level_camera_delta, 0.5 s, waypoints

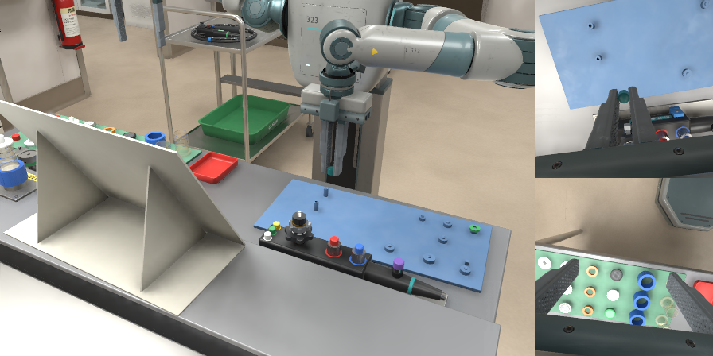R -364 389 1414, 0 100 0, 89 0 -45, 128. L 127 513 887, 0 100 -1, 88 0 -47, 15. Base. Camera 1520, -1 52 86, 100 1 0

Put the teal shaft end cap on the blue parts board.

R500500500500500500500 L543586575502500500485 B500500500
